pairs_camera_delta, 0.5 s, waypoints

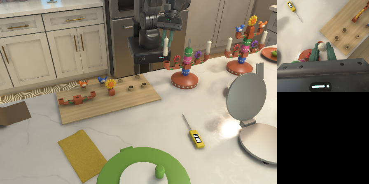R 129 -224 1114, -18 98 4, -94 -19 27, 19. Base. Camera 1613, 0 -81 -59

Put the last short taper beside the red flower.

position x=+16 y=-2 z=+3 rotation rx=+0.1 ry=+0.0 rz=-0.3 grip=-19 | base forward=+0 left=+1 turn_left=+0.0
